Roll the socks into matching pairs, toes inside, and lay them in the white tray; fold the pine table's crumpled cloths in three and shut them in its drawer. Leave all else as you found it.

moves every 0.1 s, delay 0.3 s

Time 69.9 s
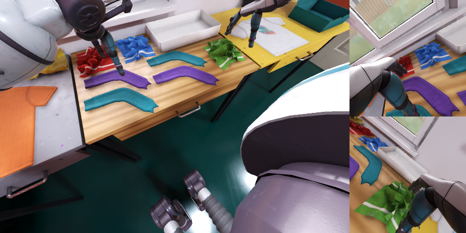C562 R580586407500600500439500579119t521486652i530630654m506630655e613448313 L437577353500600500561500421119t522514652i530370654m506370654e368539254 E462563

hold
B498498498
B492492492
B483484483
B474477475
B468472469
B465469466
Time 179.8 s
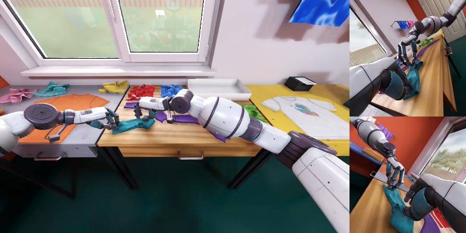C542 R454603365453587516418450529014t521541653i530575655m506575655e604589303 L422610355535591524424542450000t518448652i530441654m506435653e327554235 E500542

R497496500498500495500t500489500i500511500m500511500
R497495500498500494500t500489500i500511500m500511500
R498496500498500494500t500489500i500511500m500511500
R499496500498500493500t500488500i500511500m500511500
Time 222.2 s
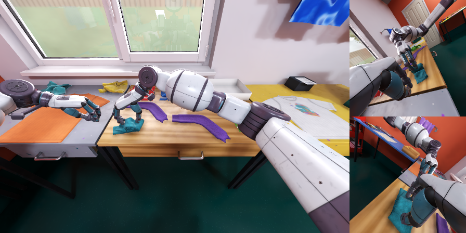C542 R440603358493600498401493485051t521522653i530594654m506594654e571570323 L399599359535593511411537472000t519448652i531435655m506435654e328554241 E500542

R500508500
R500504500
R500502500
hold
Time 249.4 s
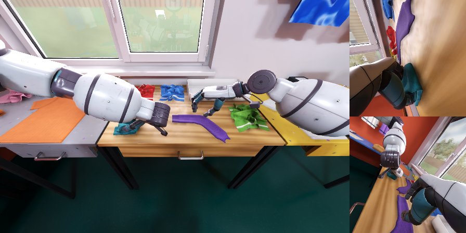C542 R529589360468594512412466533036t521529653i530586654m506586654e650564268 L435609356414550486511491401020t523457649i530420652m506414652e389518316 E500542

Lt499506503i500499501m500502501
Lt499505502i500498501
Li500499501
Lt500502501
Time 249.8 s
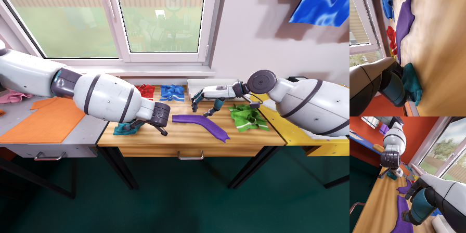C542 R529589360468594512412466533036t521529653i530586654m506586654e650564268 L435609356414550486511491401020t522460651i530420653m506418653e389518316 E500542

Lt500502501
hold
Lt500501500
Lt500501500m500501501
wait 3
L500499500501500497500i500500501
L499497500502499494500
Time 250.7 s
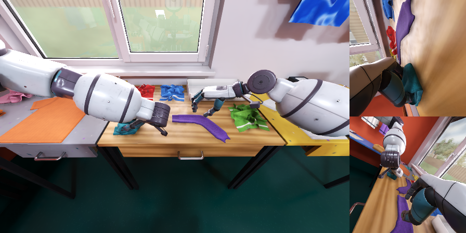C542 R529589360468594512412466533036t521529653i530586654m506586654e650564268 L435609356414550486511491401026t522465653i530419654m506419655e389518316 E500542

L498495499502499490500
L498495499503499487500m500501500
L498494499504499485500
L497494499504499484500e469498479
L497495499504499483500i500501500e468499476
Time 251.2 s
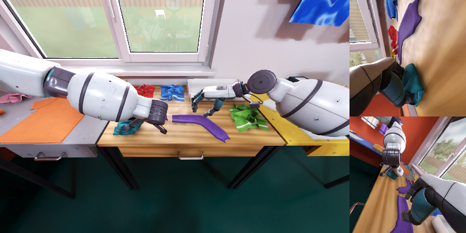C542 R529589360468594512412466533036t521529653i530586654m506586654e650564268 L435608356420559486511492401026t522465653i530419655m506420655e381518312 E500542

L497496499504499482500t500499500e467503474
L497495499504499482500
L497497499504499482500
L497498499504499482500m500501500
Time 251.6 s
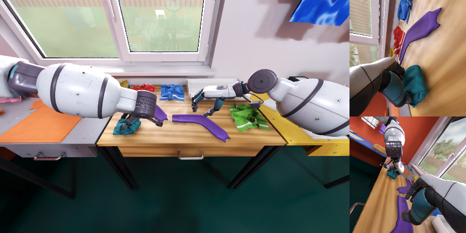C542 R529589359468594512412466533036t521529653i530586654m506586654e650564268 L434606356434574489511494401026t522466653i530419655m506420655e372517305 E500542

L497498499504499482500
L497498499504500483500e471507469
L497498499504500483500
L497498499503500482500
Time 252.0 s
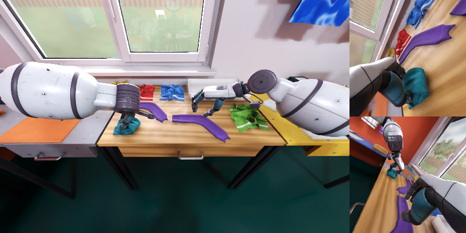C542 R529589360468594512412466533036t521529653i530586654m506586654e650564268 L434605356458591493511497401024t522465653i530419655m506421655e355522291 E500542

L497499499503500482500
L496500499503500482500
L496500499503500482500
L497500499503500482500e479510465
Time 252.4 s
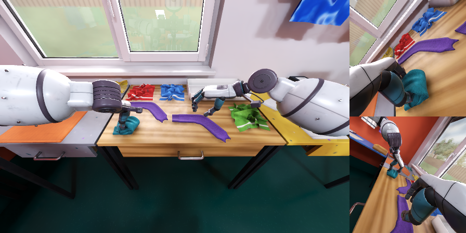C542 R529588359468594512412465533036t521529653i530586654m506586654e650564268 L434604355482598497511499401024t522465653i530419655m506421655e344525277 E500542

L497501499502500482500
L497501499502500482500
L496502499502500482500
L496502499502500481500
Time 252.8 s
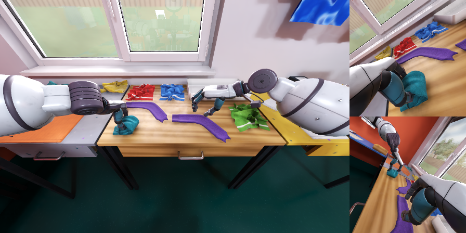C542 R529589359468594512412466533036t521529653i530586654m506586654e650564268 L435604355507600501510500401024t522465653i530419655m506421655e336530264 E500542

L496502499503499481500
L497503499503499482500
L497503499502500482500
L497503500502500482500
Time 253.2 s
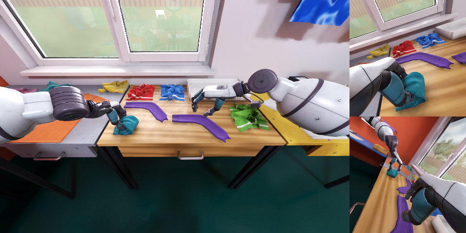C542 R529589359468594512412466533036t521529653i530586654m506586654e650564268 L434604355533594503510499401024t522465653i530419655m506421655e330535251 E500542

L497503500503500482500e495505481
L496504500503500482500
L497504499502500482500
L497505499502500482500
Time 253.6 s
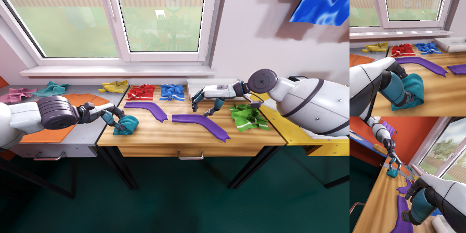C542 R529589359468594512412466533036t521529653i530586654m506586654e650564268 L435605355556583506511500401024t522465653i530419655m506421655e327538243 E500542

L498505499502500482500
L498504500502500486500
L498503500501500491500
L500502499501500493500
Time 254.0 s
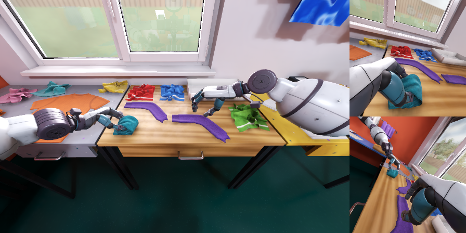C542 R529589360468594512412466533036t521529653i530586654m506586654e650564268 L434606355575566508510500401024t522465653i530419655m506421655e326540238 E500542

L500503500501499493500
L499503501501499494500
Re499500500 L500503501500500496500e500507499
Re500500501 L500502500500501497500e500512497
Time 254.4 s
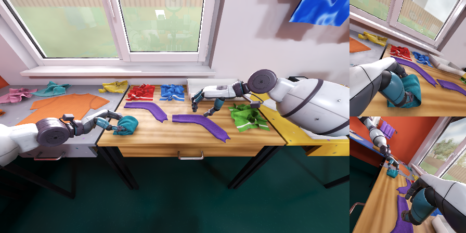C542 R529589360468594512412466533036t521529653i530586654m506586654e650564268 L434607355584554509510500401024t522465653i530419655m506421655e326541238 E500542

L499502499500501497500
L498500500501501497500
hold
L499500500500500499500
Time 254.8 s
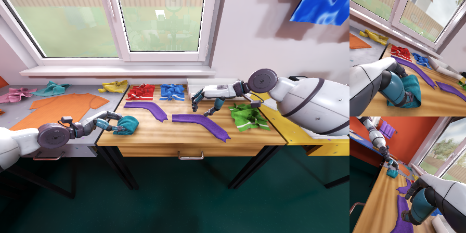C542 R529588359468594512412466533036t521529653i530586654m506586654e650563268 L434606355586550509511500401024t522465653i530419655m506421655e326543237 E500542

hold
hold
hold
hold
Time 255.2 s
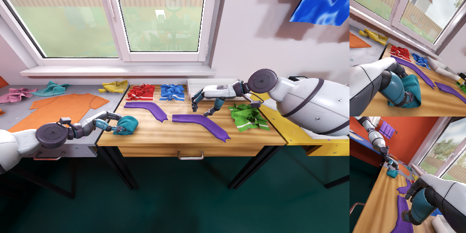C542 R529589359468594512412466533036t521529653i530586654m506586654e650564268 L434607355588547509510500401024t522465653i530419655m506421655e326546235 E500542

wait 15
Lt500508501i500492501m500492501
Lt499525502i500475502m500479502
Lt500537500i500463500m500463500
Lt500531499i500470498m500472499
Lm500479498
hold
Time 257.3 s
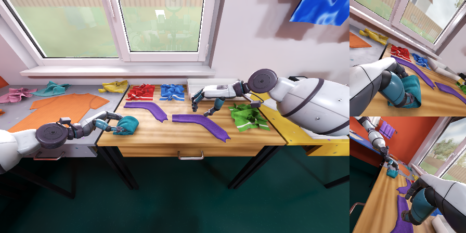C542 R529589359468594512412466533036t521529653i530586654m506586654e650564268 L434607355588547509510500401055t521480655i530403657m506407656e326546235 E500542

hold
hold
hold
hold
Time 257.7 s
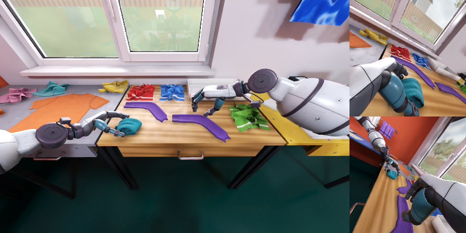C542 R529589359468594512412466533036t521529653i530586654m506586654e650564268 L434607355588547509511500401104t521505653i530380654m506380655e326546235 E500542

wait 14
L500500500500500501500e500492503
L500499500500500502500
L501497501500500502500
L501500500499500503500
hold
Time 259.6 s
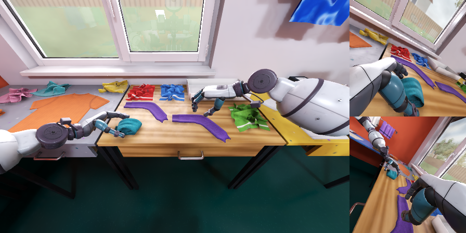C542 R529589359468594512412466533036t521529653i530586654m506586654e650564268 L434607355587548509511500401105t521505653i530380654m506379655e326545236 E500542

L501499500500500503500
L500499500500500503500
L501497499500501503500e502487506
L501498498499501503500e500500498
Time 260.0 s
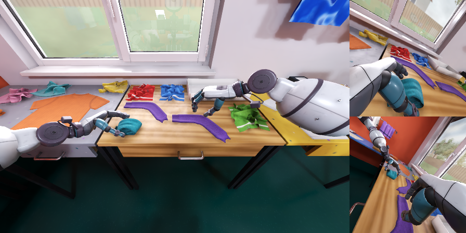C542 R529589360468594512412466533036t521529653i530586654m506586654e650564268 L434607355585551509510500401105t521505653i530380654m506379655e327539239 E500542

Re499501500 L499500499499500504500e498511493
L498499501499499506500
L499497502499499507500
L500496501499499507500
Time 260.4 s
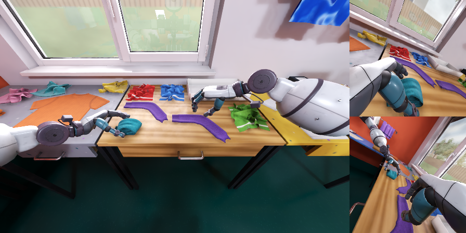C542 R529589359468594512412466533036t521529653i530586654m506586654e650563268 L434606354584554508509500400105t521505653i530380654m506379655e327535240 E500542

L501497500499500507500
L500498500
L500499501500500502500
hold
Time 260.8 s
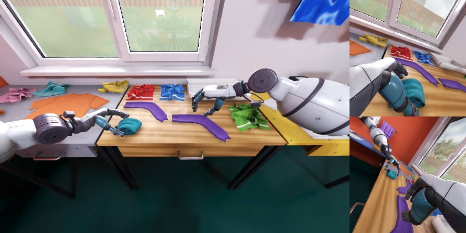C542 R529588359468594512412466533036t521529653i530586654m506586654e650563268 L434605355577563508511500401105t521505653i530380654m506379655e326538238 E500542

hold
L499496500500500503500
L498492500499500506500
L497487500499500509500
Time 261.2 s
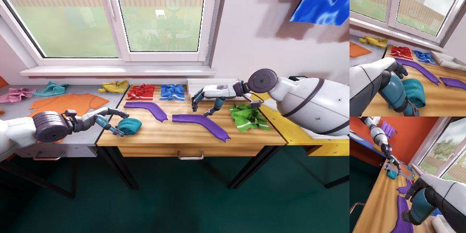C542 R529588359468594512412466533036t521529653i530586654m506586654e650563268 L434605355576564508511500401105t521505653i530380654m506379655e326538238 E500542

L498484500499500512500
L499483500498500515500
L500485500498500516500
L502487501498501516500
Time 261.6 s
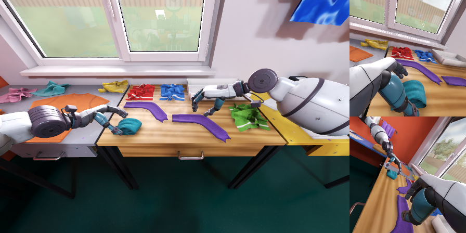C542 R529588359468594512412466533036t521529653i530586654m506586654e650563268 L432601355569572508511500401105t521505653i530380654m506379655e326537238 E500542

L503489501497501517500
L503490501497500517500
L504492501498500517500e508485524
L504492501498500517500e508484525
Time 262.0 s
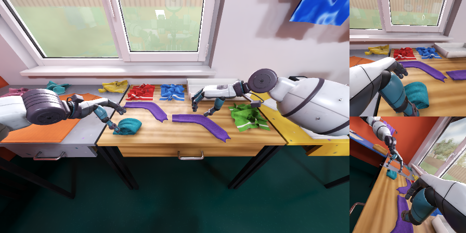C542 R529588359468594512412466533036t521529653i530586654m506586654e650563268 L432596355549587505510500401105t521505653i530380654m506379655e328533243 E500542

L504493501498500517500e510485526
L503496501498500516500e511487526
L503497501498500514500e511487524
L503497501498500511500
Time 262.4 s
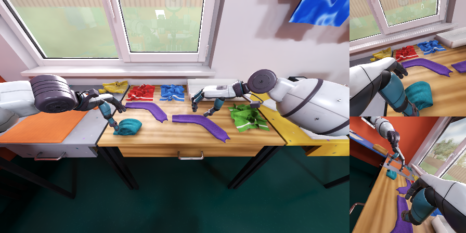C542 R529589360468594512412466533036t521529653i530586654m506586654e650564269 L432594355526596503511500401105t521505653i530380654m506379655e331528253 E500542

L502499500499500508500
hold
L500500500500500502500
L500500500
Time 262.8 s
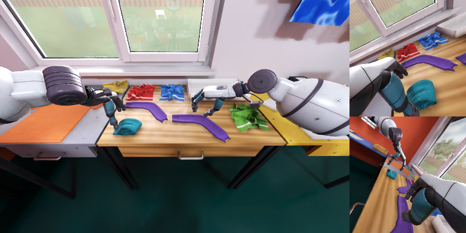C542 R529589359468594512412466533036t521529653i530586654m506586654e650563268 L432592355510599501511500401105t521505653i530380654m506379655e335523261 E500542

hold
hold
hold
L497499500500504500500t500497500i500505500m500503500
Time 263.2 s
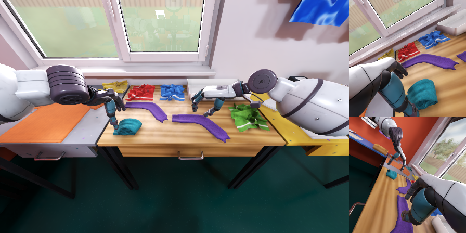C542 R529589360468594512412466533036t521529653i530586654m506586654e650563268 L432593355508600501511500401105t521505653i530380654m506379655e335523262 E500542

L493498500501507501500t500495500i500506500m500505500
L488496500502510502500i500506500
L485495500503513502500t500496500i500506500m500505500
L481495501504516503500t500495500i500506500m500505500
L478495501504517502500i500506500m500505500
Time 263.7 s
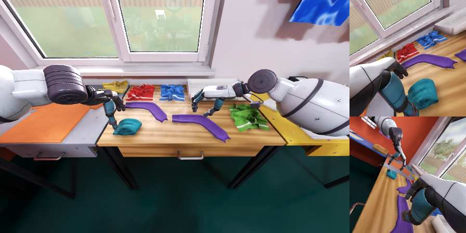C542 R529589359468594512412466533036t521529653i530586654m506586654e650563268 L430592355507600501505501400097t522501653i530385654m506383655e334524258 E500542

L477496501504518502500t500496500i500506500m500505500
L477497500505518501500t500496500i500506500m500505500
L476498500505518501500t500496500i500506500m500505500
L475498501505518500500t500496500i500506500m500505500
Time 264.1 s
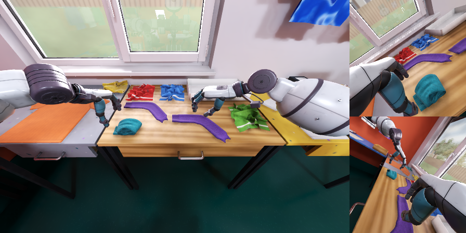C542 R529589360468594512412466533036t521529653i530586654m506586654e650564268 L422590356505600505481506402085t522496653i530392654m506389655e329528247 E500542

L475499501505518499500t500496500i500505500m500505500
L474500501504518498500t500496500i500505500m500505500
L473501502504518498500t500496500i500505500m500505500
L472502502504518497500t500495500i500505500m500505500
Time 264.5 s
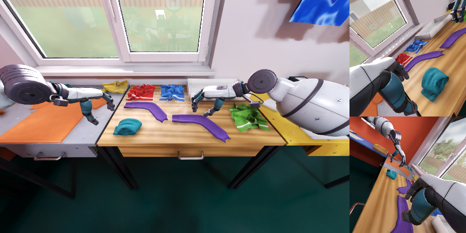C542 R529589360468594512412466533036t521529653i530586654m506586654e650564268 L412589357506599511456513411074t522492653i530400654m506395655e326532236 E500542

L471503502504518497500t500495500i500505500m500505500
L471504502504518496500t500495500i500504500m500505500
L471506502503518496500t500495500i500504500m500505500
L470507502503518496500t500495500i500504500m500505500e500499506
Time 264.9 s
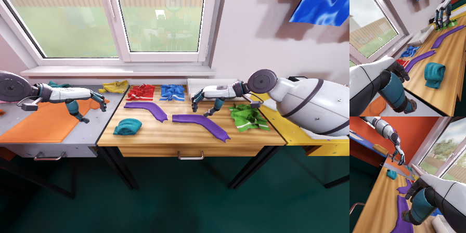C542 R529589360468594512412466533036t521529653i530586654m506586654e650564268 L401589358513598515435520427063t522486653i530406654m506401655e325535230 E500542

L470507503503518495500t500495500i500504500m500505500e501497511
L470508503503518495500t500495500i500504500m500505500e503497516
L472508503503517495500t500495500i500504500m500505500e503497519
L474508503502515496500t500495500i500504500m500505500e505499521
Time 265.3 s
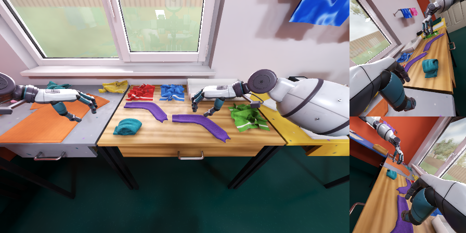C542 R529589360468594512412466533036t521529653i530586654m506586654e650564268 L389591359523596515420528447051t522480653i530411654m506407655e325535232 E500542

L480507502501511497500t500495500i500504500m500505500e504500519
L486506501500508498500t500495500i500504500m500505500
L493502501500505499500t500495500i500504500m500505500
Lt499495500i500504500m500505500
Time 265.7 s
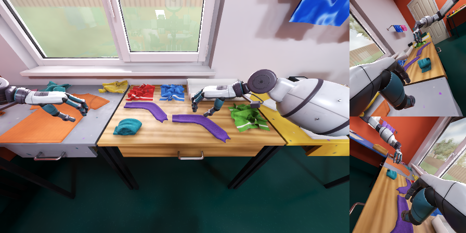C542 R529589360468594512412466533036t521529653i530586654m506586654e650564268 L379594360533594514413535466041t522475653i529415654m506413655e326535238 E500542

Lt499495500i500504500m500505500
Lt500495500i500504500m500505500
Lt500495500i500504500m500505500
Rt501501500i500501500 L500501500t500495500i500504500m500506500
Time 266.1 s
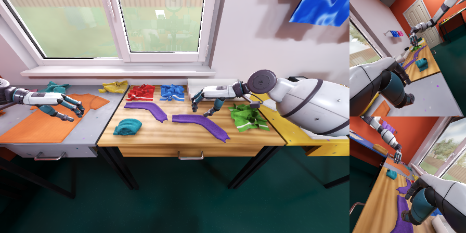C542 R529589360468594512412466533036t521529653i530586654m506586654e650564268 L376595360536593511411538473028t521469653i529421654m506420655e327535242 E500542

Rt522510500i501518501m500508503 Lt500495500i500504500m500506500
Rt552533489i503545495m499535505 Lt500495500i500505500m500506500
Rt562556470i506572479m500574493 Lt500495500i500505500m500506500
Rt541571451i506565471m500587472 Lt500494500i500505500m500506500
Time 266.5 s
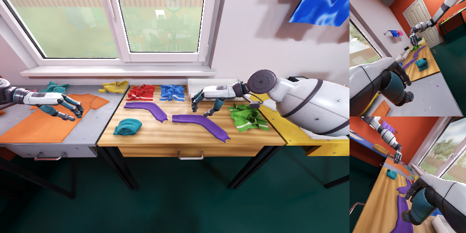C542 R529589360468594512412466533036t522530653i530587655m506586654e650564268 L376596360536593511411537473016t521463653i529426654m506427655e327535242 E500542

Rt502569447m501556475 Lt500494500i500505500
Rt484545466i502515487m501529478 Lt500494500i500505500
Rt486520485i501508491m501511489 Lt500494500
Rt492506498i501507493m500508492 Lt500496500i500501500
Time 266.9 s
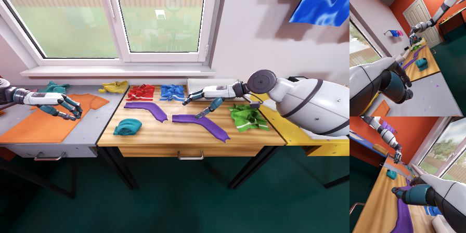C542 R529589360468594512412466533052t592595616i536664633m505671642e650564268 L376596360536593511411537473003t522456654i529432655m506434655e327535242 E500542

R499500500t496501501 Lt500496499i500503499m500502499
R494501500t497501500m500501499 Lt500494498i500505499
R488503501500498501500 Lt501491497i500507498m500503499
R481505501501497502500t500501499 Lt500497499i500503499m500500499
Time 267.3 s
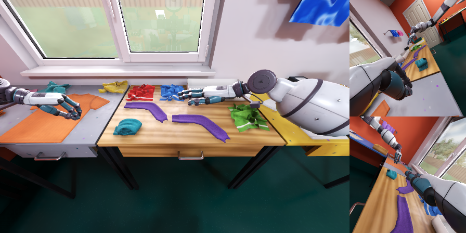C542 R529589360468594512412466533035t576627592i537676621m506688627e650564268 L376596360536593511411537473000t522451654i529435655m506435655e327535242 E500542

R475506502501496503500t500500499 Lt500499499i500502499m500499500
R471507501501496503500 Lt500498499
R468507502501495504500t501500500 Lt500497499i500503499
R467508501501495504500t498501500i500497503
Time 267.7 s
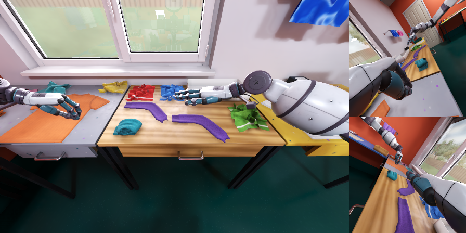C542 R523591360466593512412464530036t574628592i537678620m506689626e646567273 L376596360536593511411537473000t521450653i530435655m506437654e327535242 E500542

R467508501501495503500e481513518
R467508501501495503500t499501500i500500499e481511518
R467508501501495503500t498501500i500502497
R467509500501495503500t499500500
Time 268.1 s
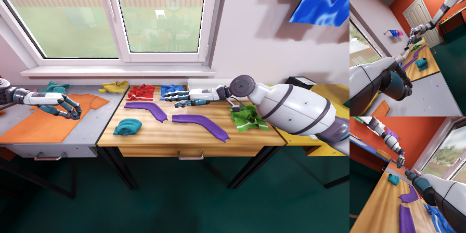C542 R509594360460591510412459523035t576627591i537676622m506689626e639573280 L376596360535593511411537473000t521450653i530436655m506436654e327535242 E500542

R467508501501496503500t498500500
R467508501500496502500t499500500
R467509501500495502500e477509517
R467509501500495501500
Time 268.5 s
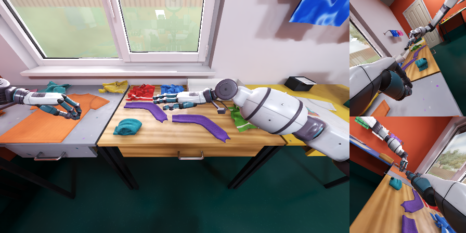C542 R495597361456589508412455516035t573628591i537677620m506689626e630579288 L376595360535593511411537473000t521450653i530436655m506436654e327535242 E500542

R467509500500496501500
R466508500501496501500
R465508499501496500500
R463508499500495500500e471506518
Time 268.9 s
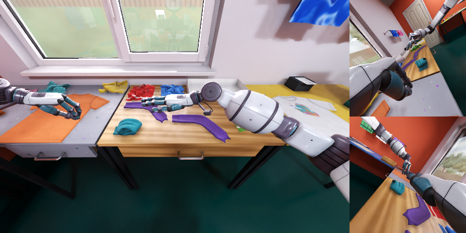C542 R481601361454589504412454510035t573628591i537677620m506689626e619583295 L376595360535593511411537473000t521450653i530436655m506436654e327535242 E500542

R460508497500495500500e469505518
R459508497500496500500e468506516
R460507496500496500500e467506514
R461509495500495500500e467506513
